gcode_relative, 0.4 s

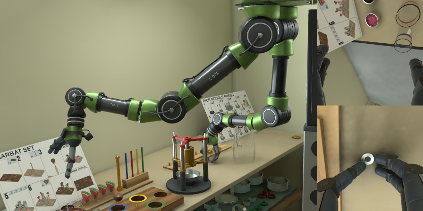R 466 -381 17, -1 1 -100, -100 6 1, 13, tips 0 -15 145, 12 15 146, -12 14 147. L 728 505 275, 47 14 -87, -80 49 -35, 126, tips 0 75 145, 12 -74 147, -12 -74 147. Base. Camera -213 1584 744, 44 -88 -20, -90 -43 -5

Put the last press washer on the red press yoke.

T1 G91 G1 X0.0 Y0.0 Z0.0 A0.0 B0.0 C0.0 S26.5
T1 M100 (thumb) 0.0 -8.0 0.9
T1 M100 (index) 0.0 5.1 0.2
T1 M100 (middle) 0.0 6.0 0.2
